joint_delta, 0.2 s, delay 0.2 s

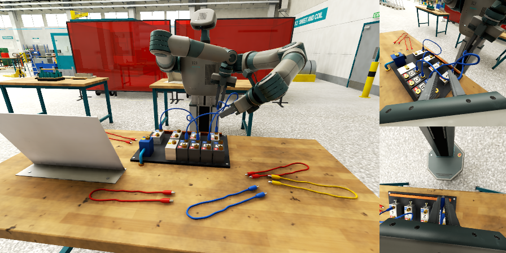R joints 105 -5 -94 116 -72 85 -56, 339 102 1039, -5 -14 -99, 9 98 -15, 13. L joints 100 26 -118 62 -18 98 83, 596 130 1076, -66 -51 -55, -72 65 26, 34. Torso joints 731. Base. Camera 1429 88 1327, -93 -12 -36, -13 99 0

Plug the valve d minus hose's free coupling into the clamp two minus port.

R628525528520526575597487 L499499500498500500500500 B500500500
